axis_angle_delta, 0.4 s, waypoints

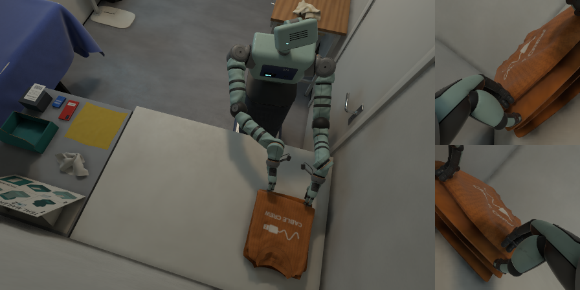R 748 29 90, 33 -1 -94, 94 -1 33, 22, tips 12 22 104, 18 57 105, 4 57 105. L 783 212 77, 32 -5 -95, -94 13 -32, 19, tips 13 -23 105, 17 -55 105, 4 -55 105. Base. Camera 1127 -180 1315, -41 -6 -91, -17 99 1

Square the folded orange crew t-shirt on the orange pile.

right position: 2.6 -0.4 -0.1; rotation: 0.19 -0.98 0.00 1.2; thumb: 0.0 0.0 0.1; index: 0.0 0.0 0.0; middle: 0.0 0.0 0.0
left position: 2.8 -0.5 0.2; thumb: 0.0 -0.1 -0.1; index: 0.0 0.0 0.0; middle: 0.0 0.0 0.0
